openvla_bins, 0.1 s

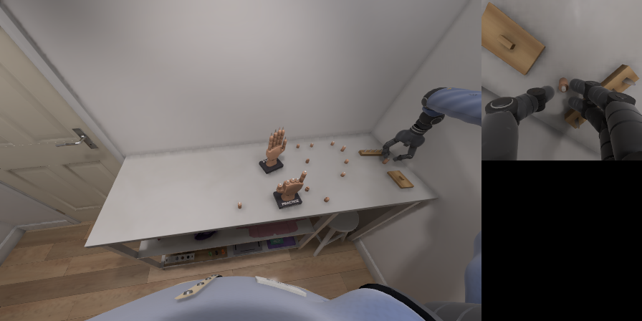R 884 -27 938, 1 67 74, -65 -56 51, 22, tips 0 -23 177, 15 21 178, -15 22 178. Base. Camera 1605, -1 -67 -75

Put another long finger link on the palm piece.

128 133 133 128 128 128 37 128 128 128 128 128 128 128 128 128 128 128 128
